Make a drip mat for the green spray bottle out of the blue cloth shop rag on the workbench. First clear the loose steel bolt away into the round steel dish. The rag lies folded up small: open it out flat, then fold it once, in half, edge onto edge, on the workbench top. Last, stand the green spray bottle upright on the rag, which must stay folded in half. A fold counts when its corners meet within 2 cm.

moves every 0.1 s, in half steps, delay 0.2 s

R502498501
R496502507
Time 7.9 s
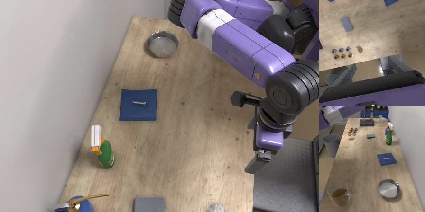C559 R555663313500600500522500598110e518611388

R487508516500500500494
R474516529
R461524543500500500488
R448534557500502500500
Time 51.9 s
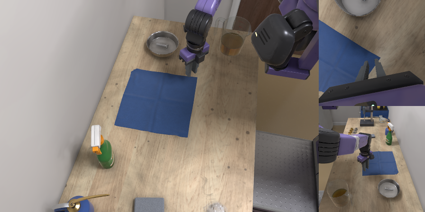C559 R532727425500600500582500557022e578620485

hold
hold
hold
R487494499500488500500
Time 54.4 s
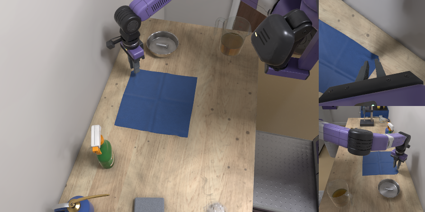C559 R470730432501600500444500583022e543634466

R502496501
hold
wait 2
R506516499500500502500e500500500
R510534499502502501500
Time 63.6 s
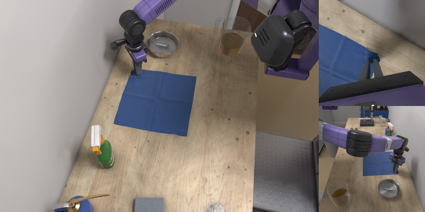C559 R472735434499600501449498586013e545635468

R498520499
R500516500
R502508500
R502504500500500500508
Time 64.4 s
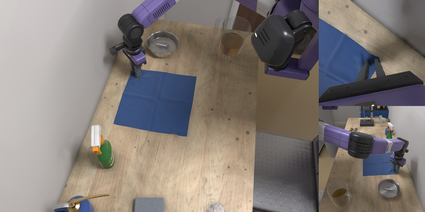C559 R471740434499600501442499582028e543638466

R498504509
R496504509502500501508
R496504509
R496504509500500500504
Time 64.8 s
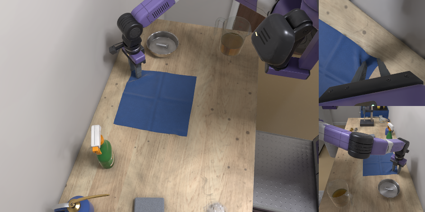C559 R470740435499600501442499582044e543639466

R496504509
R496500509
R496482507
R495464503
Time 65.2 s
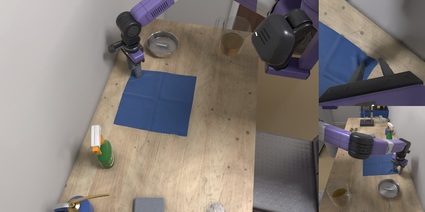C559 R469740437500600500442500581049e543639466

R492454500500502500500
R489460499
R491476498500500498500
Re494490493
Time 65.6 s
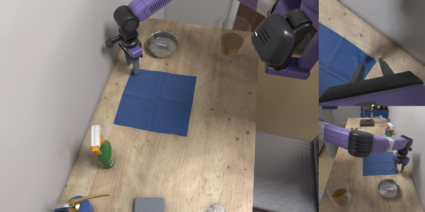C559 R467733438500600500443499582049e543636466

hold
hold
R512490499500512500479
R524484498500524500474
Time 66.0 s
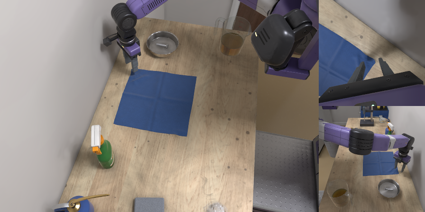C559 R466731437500600500442500582049e542635465

R540484496500536500500
R558486493500546500500
R574488491500554500500e546468534
R584492491498560500500e550462533
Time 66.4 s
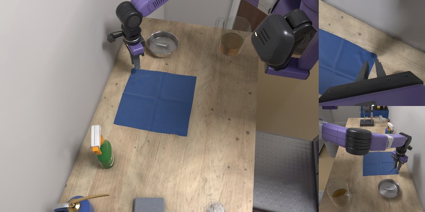C559 R473729437500600500461500592023e545632468

R590492489498562500500e551462530
R593492491500562500500e553466528
R591492491500560500500e552466524
R592492489500560498500
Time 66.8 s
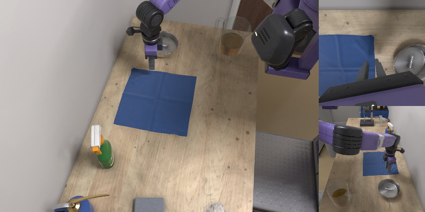C559 R491727435499600500505500600023e556624475

R592490489500562498500
R590492489498562499500
R586496490498562500500e550478516
R582500491500558500500e551496520
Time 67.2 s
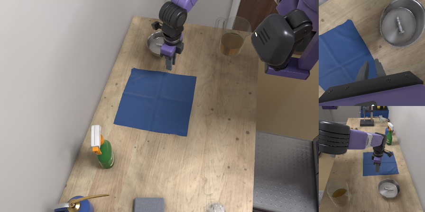C559 R511726433500600501549500587023e567617480

R578508490500546498500e550528524
R570516492500532498500e545532524
R554516494500520500500
R538514494500512500500
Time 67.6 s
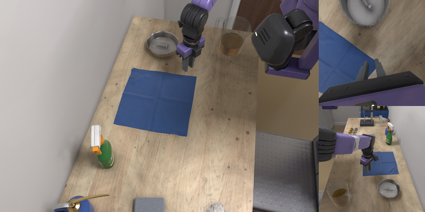C559 R529727431500600500579500562023e579617485

R519508495
R506502499500502498500
hold
hold
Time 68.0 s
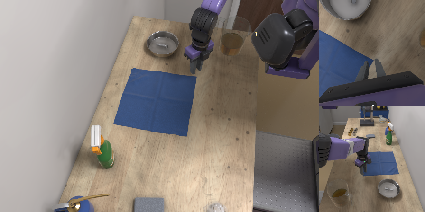C559 R536730430500600500583500555023e584621487

hold
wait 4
R503516495500500502497
R506534490
R505538488500502500500
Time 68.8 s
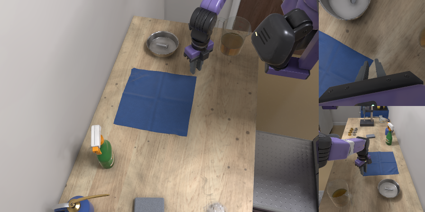C559 R536730430500600500583500555023e584621487

R504530493
R505522495e492516500
R503516497
hold
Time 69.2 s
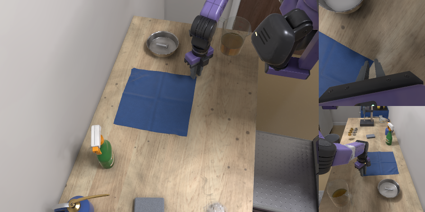C559 R536738428500600500584500554020e582628488

R500502500500500500493
R498502499
R495502495500500500481
R492502494
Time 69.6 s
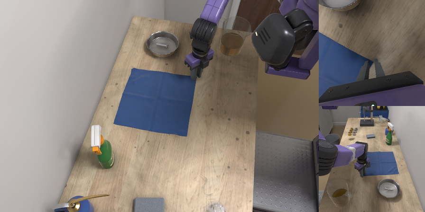C559 R537739428500600500584500554019e581629488

R492502492
hold
R497500497
R496486499
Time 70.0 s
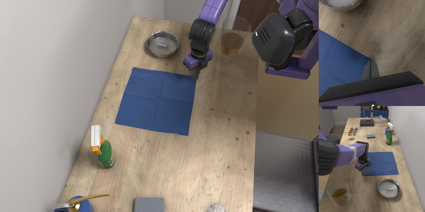C559 R535739427500600500584500554001e579630487

R494474500
R498478499
hold
hold
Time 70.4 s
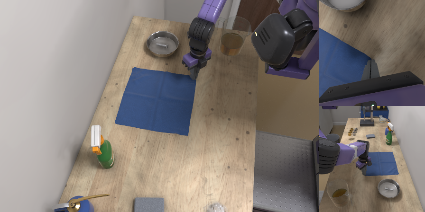C559 R534737427500600500584500554001e579628487

hold
R484474496
R466448494e480460485
R450434492502508500500
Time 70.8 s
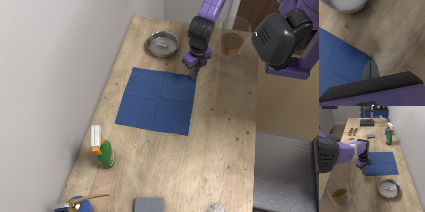C559 R534736427500600500584500554001e579627487

R442432490500516500500
R435436490500526500500
R431444487500534500500e461472477
R425456488500536500500e454480473
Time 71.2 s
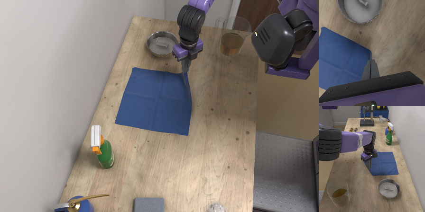C559 R522722425500600500588500547001e574619484

R422470487500536500500e450494474
R425500488500536500500e446514475
R429528487500536502500e442530474
R431546489500536502500e441538472
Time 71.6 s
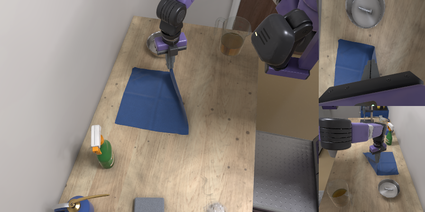C559 R505714422500600500598500521001e564615478

R432550491500536502500
R432552491500536502500
R433552488500534502500
R435550490500528502500
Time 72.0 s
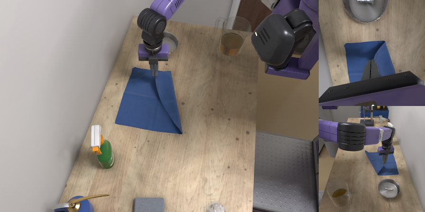C559 R490724420501600500600499494001e552623472

R440546491500520502500e458540465
R453536493500510502500e462528466
R466524494500502502517
R483510496500500502500
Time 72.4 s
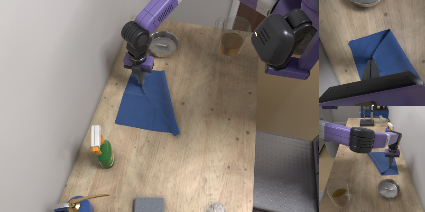C559 R476735418501600500597499475001e541633464

R496502501
hold
R502494500
R503476495500494500500
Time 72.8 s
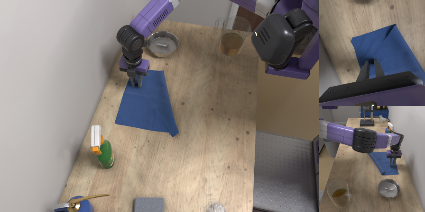C559 R472738418500600500597500474018e538636461

R506458490500486500504
R515446478500474500500
R526446463500462500500
R533462444500450500500e499472494
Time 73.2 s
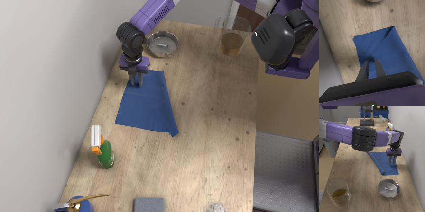C559 R473732416500600500598500482022e538634461

R540482432500440500500e490482486
R547492424500436498500e485490481
R548494422500436498500e482498480
R548494420500436500500e479498474
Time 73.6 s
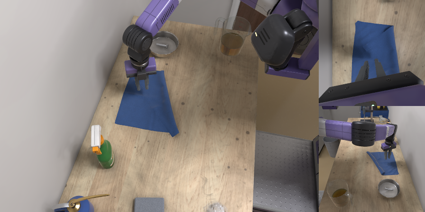C559 R481726403500600500598500522022e538628460

R550496419500436500500e476500469
R550496419500436498500e475496467
R548496420500436498500
R547498424500436500500
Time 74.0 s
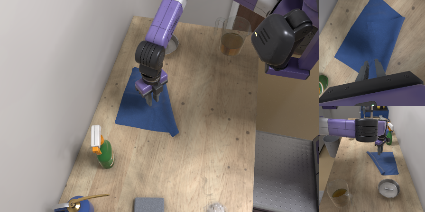C559 R491725385500600500575500566022e533627455

R545502427500438500500
R542510429500450500500e472506456
R541516434500464498500
R532516448500476498500
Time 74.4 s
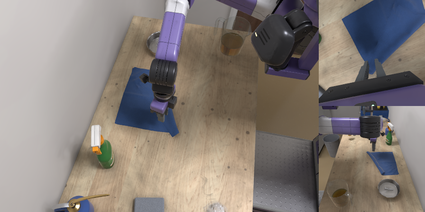C559 R501726369500600501537500593022e527628446

R522514465498486500500
R510508483498494500500
R505500495500498500500
hold
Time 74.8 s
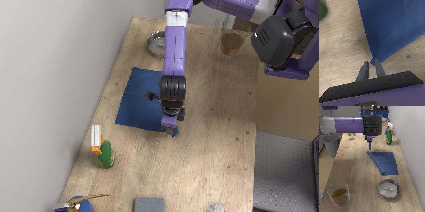C559 R507730359500600500521500598022e522631437

hold
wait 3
R501498504
hold
hold
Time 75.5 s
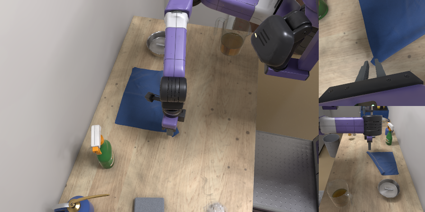C559 R507730358500600500521500598022e522631437

hold
R506516492504498499503
R511534487506498499504
R511536487506498499500e485518465
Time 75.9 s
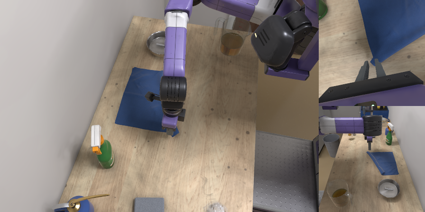C559 R507730359500600500521500598022e522631437

R510530491506498500500
R507522494
R504516499
hold
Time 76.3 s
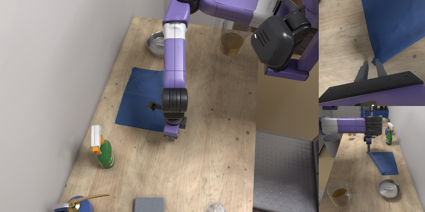C559 R509737356501600505519495598026e519635430

R500500502500500500487
R501500506
R503500512500500500480
R504502516
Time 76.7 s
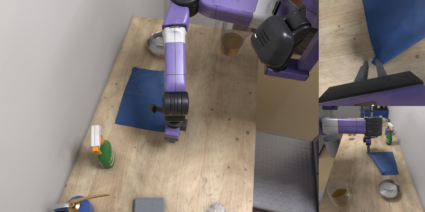C559 R509740356501600505519494598021e519637430

R504502516
hold
R501500506
R499486504
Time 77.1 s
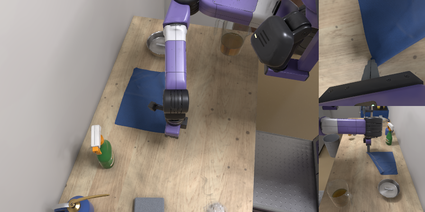C559 R510739358501600505519495598000e520636432

R497474505
R499478502
R500490500
hold
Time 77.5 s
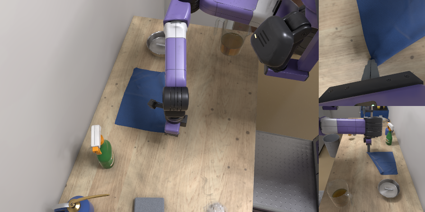C559 R509737359501600506519494598000e520635433

hold
R479478507494500501500
R454462514490502501500
R443454519492516500500
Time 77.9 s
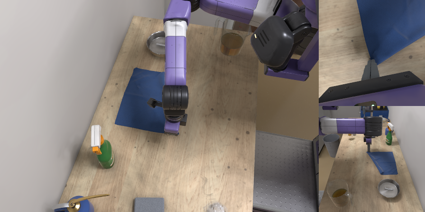C559 R509736359501600505519495598000e520634433

R438456518496528501500e510478514
R432460517500534502500e502480500
R428468518500536502500e499488496
R428484518500538500500e496498493
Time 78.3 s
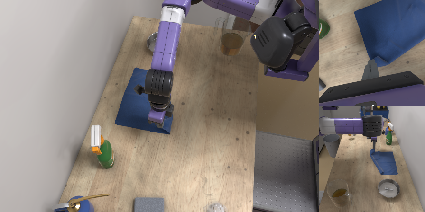C559 R495726363500600500533500595000e523631439

R431502520500538500500e493512487
R432518517500538502500e489522482
R436528516500536502500e489524480
R436532516500536502500
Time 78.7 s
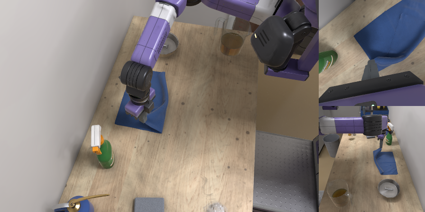C559 R479725367501600500558500581000e522631437

R440530515500534502500
R466520511500522502500
R491504504
hold
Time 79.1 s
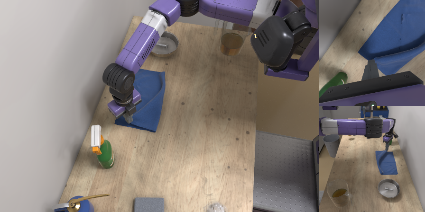C559 R466732371501600500577499563000e520637432

hold
hold
hold
hold
R501496498
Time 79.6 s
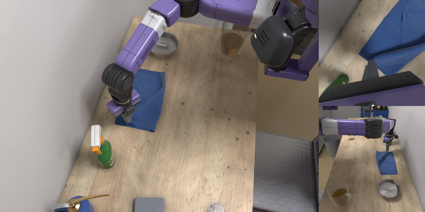C559 R466732371500600501578500563000e519638432

hold
hold
hold
R486504502500504500500
R471512501500510500500
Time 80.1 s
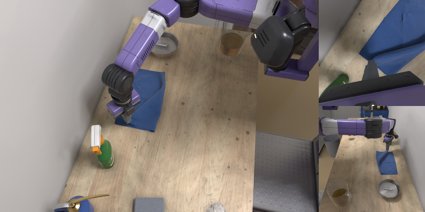C559 R466732371500600501578500563000e519638432

R463518499498512500500
R457520501498512500500e487520466
R463518501500510500500
R471510501500508502518
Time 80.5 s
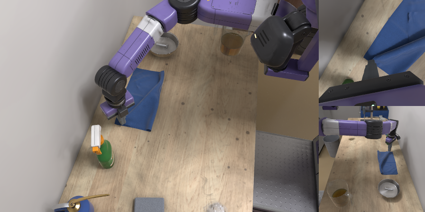C559 R459736371500600500582500557000e518641428

R486504502
hold
hold
R500492502
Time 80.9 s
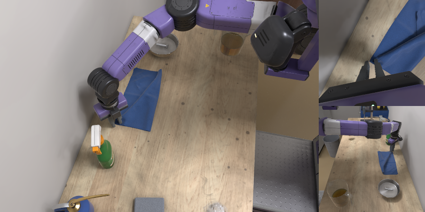C559 R454738371500600500585500553018e516644423

R503476503500492500500
R506456509500480500504
R509448520500466500500
R514448531500454500500
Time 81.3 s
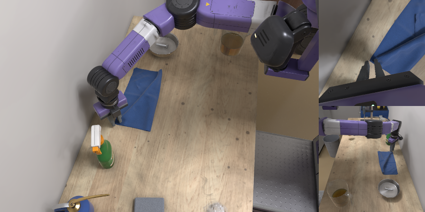C559 R454735371500600500582500557022e517643424

R515464533500442500500e513478536
R517482533502436500500e512486530
R517490535501434498500e514492531
R518492537500434498500e515494533
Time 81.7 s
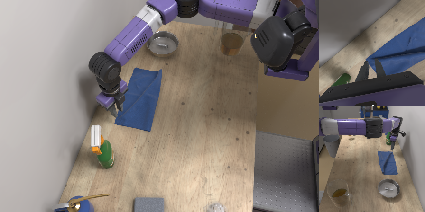C559 R456727378499600500555500584022e519638431

R518496539500434500500e518500539
R519496541500434500500e518500537
R519496541500434500500e517500535
R519496541500432500500e519496534
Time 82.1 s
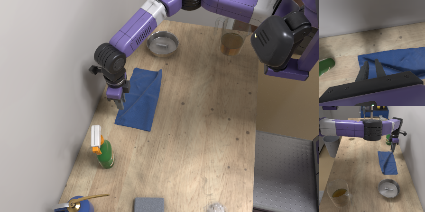C559 R460726386500600500508500600022e523636439

R519496541500432500500
R519496541502434500500
R518494539502434500500
R518498539500434498500e520500530
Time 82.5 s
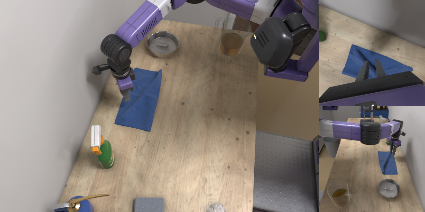C559 R464725395499600500458500591022e527636447

R516498537500434498500e519494526
R516500537500436500500
R522510546500444500500
R527514557500454500500
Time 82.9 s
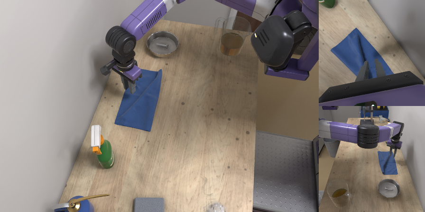C559 R467725403500600500419500559022e532636454

R524518552500466500500
R518516539500478500500e519504526
R511508520502488500500
hold
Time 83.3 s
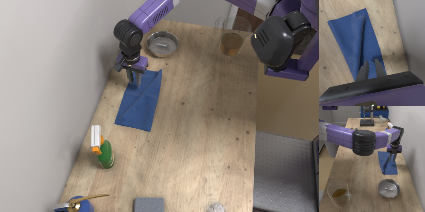C559 R472729414500600500405500531022e538638462

hold
hold
R499514504500500500497
R498532507500500500496
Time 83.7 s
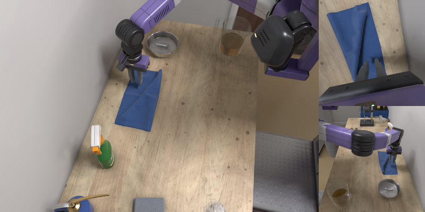C559 R473730416500600500404500527022e540638463

R500536506
R500528506
R501520504
R502514500
